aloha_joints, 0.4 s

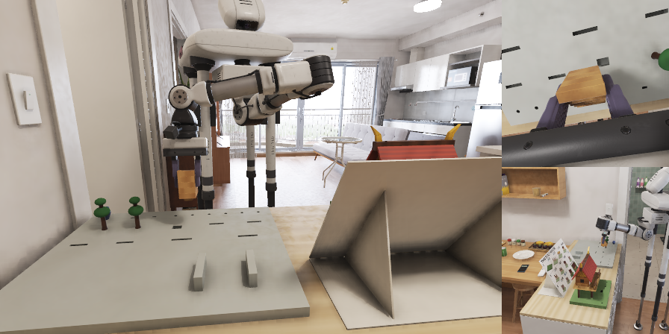R joints -18 106 91 129 -94 -80 -96, 523 -284 150, 13 -4 -99, -26 -97 0, 44. Torso joints 681. Base. Camera 1195 -348 344, -91 34 -23, 35 94 -1
[-0.307, 1.853, 1.589, 2.246, -1.638, -1.390, -1.680, 0.40, 0.681, 0.000, 0.000, 0.000]

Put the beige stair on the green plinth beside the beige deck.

[-0.706, 1.861, 1.463, 2.423, -1.704, -1.405, -1.472, 0.31, 0.681, 0.000, 0.000, 0.000]
